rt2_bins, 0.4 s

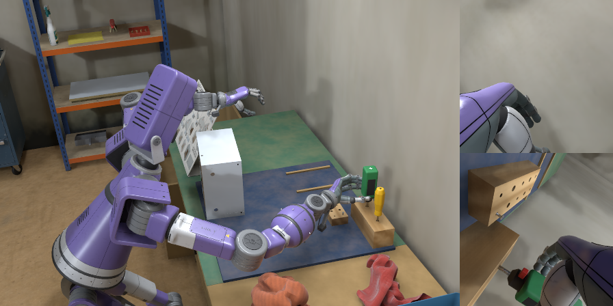R 804 -90 987, 99 -15 -6, 15 99 0, 62, tips 14 8 124, 21 85 125, 4 85 126, -12 85 122. L 559 380 1137, 72 6 -69, -69 -5 -73, 40, tips 15 -19 124, 21 -74 125, 4 -74 125, -13 -75 122. Base. Camera 116 -1457 1999, 15 86 -49, 98 -21 -6

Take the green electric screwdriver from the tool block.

0 167 123 126 128 128 128 92 128 128 128 128 128 128 128 128 128 128 128 128 128 128 128 128 128 128 149 128 128 128 128 128 128 128 128 128 128 128 128 128 128 128
